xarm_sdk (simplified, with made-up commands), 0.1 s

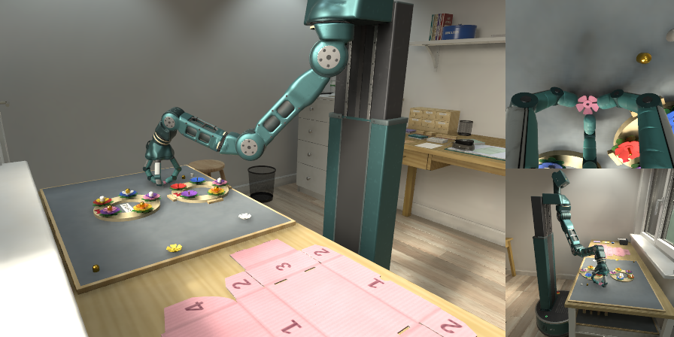R 440 -407 15, 0 0 -100, -45 89 0, 31, tips 0 -28 137, 18 11 137, -18 11 137. Base. Camera 892 741 416, -57 -77 -28, -81 59 0
arm.set_servo_cartesian([440.5, -406.9, 15.1, 179.8, 0.0, -153.1])
arm.set_gripper_position(176)
arm.move_thumb(0.0, -28.2, 136.8)
arm.move_index(18.4, 10.6, 136.8)
arm.move_middle(-18.4, 10.6, 136.8)
base.move(0.0, 0.0, 0.0)

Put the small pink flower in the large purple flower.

arm.set_servo_cartesian([440.4, -406.7, 15.4, 179.8, 0.0, -153.1])
arm.set_gripper_position(123)
arm.move_thumb(0.0, -24.3, 136.8)
arm.move_index(15.0, 8.6, 136.8)
arm.move_middle(-13.5, 7.7, 136.8)
